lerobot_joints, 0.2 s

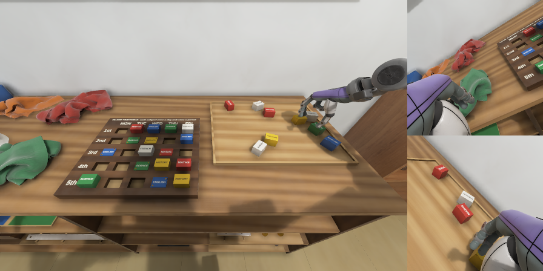R joints 112 83 -79 89 92 -53 -5, 538 -468 883, 0 1 -100, 99 16 0, 54, tips 15 13 124, 24 81 126, 6 81 125, -10 40 66. L joints 8 57 78 124 84 -108 2, 300 474 993, 0 0 -100, -100 0 0, 96, tips 15 12 123, 21 -106 124, 4 -106 125, -13 -107 122. Torso joints 324. Base. Head -10 44. Camera 194 -15 1208, 70 -13 -70, -18 -98 0
{"right_j1.pos": 111.9, "right_j2.pos": 83.4, "right_j3.pos": -79.2, "right_j4.pos": 89.1, "right_j5.pos": 91.8, "right_j6.pos": -52.5, "right_j7.pos": -4.5, "right_grip.pos": 56, "right_thumb_x.pos": 15.3, "right_thumb_y.pos": 12.5, "right_thumb_z.pos": 124.4, "right_index_x.pos": 23.9, "right_index_y.pos": 81.4, "right_index_z.pos": 125.7, "right_middle_x.pos": 6.2, "right_middle_y.pos": 80.8, "right_middle_z.pos": 124.9, "right_ring_x.pos": -9.8, "right_ring_y.pos": 40.5, "right_ring_z.pos": 66.0, "left_j1.pos": 7.9, "left_j2.pos": 56.9, "left_j3.pos": 78.1, "left_j4.pos": 124.4, "left_j5.pos": 84.2, "left_j6.pos": -107.8, "left_j7.pos": 2.1, "left_grip.pos": 100, "left_thumb_x.pos": 15.0, "left_thumb_y.pos": 12.0, "left_thumb_z.pos": 123.1, "left_index_x.pos": 21.1, "left_index_y.pos": -105.7, "left_index_z.pos": 124.2, "left_middle_x.pos": 4.0, "left_middle_y.pos": -106.2, "left_middle_z.pos": 125.3, "left_ring_x.pos": -12.5, "left_ring_y.pos": -106.9, "left_ring_z.pos": 121.5, "t1.pos": 324.0, "forward.pos": 0.0, "left.pos": 0.0, "turn_left.pos": 0.0, "pan.pos": -10.2, "tilt.pos": 44.3}

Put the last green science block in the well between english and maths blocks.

{"right_j1.pos": 110.2, "right_j2.pos": 82.2, "right_j3.pos": -77.8, "right_j4.pos": 78.7, "right_j5.pos": 99.1, "right_j6.pos": -53.4, "right_j7.pos": -18.2, "right_grip.pos": 56, "right_thumb_x.pos": 14.8, "right_thumb_y.pos": 11.9, "right_thumb_z.pos": 124.4, "right_index_x.pos": 23.9, "right_index_y.pos": 81.6, "right_index_z.pos": 125.7, "right_middle_x.pos": 6.2, "right_middle_y.pos": 80.9, "right_middle_z.pos": 124.9, "right_ring_x.pos": -9.8, "right_ring_y.pos": 40.5, "right_ring_z.pos": 66.1, "left_j1.pos": 7.9, "left_j2.pos": 57.0, "left_j3.pos": 78.1, "left_j4.pos": 124.4, "left_j5.pos": 84.1, "left_j6.pos": -107.8, "left_j7.pos": 2.1, "left_grip.pos": 100, "left_thumb_x.pos": 15.0, "left_thumb_y.pos": 12.0, "left_thumb_z.pos": 123.1, "left_index_x.pos": 21.1, "left_index_y.pos": -105.7, "left_index_z.pos": 124.2, "left_middle_x.pos": 4.0, "left_middle_y.pos": -106.2, "left_middle_z.pos": 125.3, "left_ring_x.pos": -12.6, "left_ring_y.pos": -106.9, "left_ring_z.pos": 121.5, "t1.pos": 324.0, "forward.pos": -0.1, "left.pos": -0.1, "turn_left.pos": 0.0, "pan.pos": -10.2, "tilt.pos": 44.3}
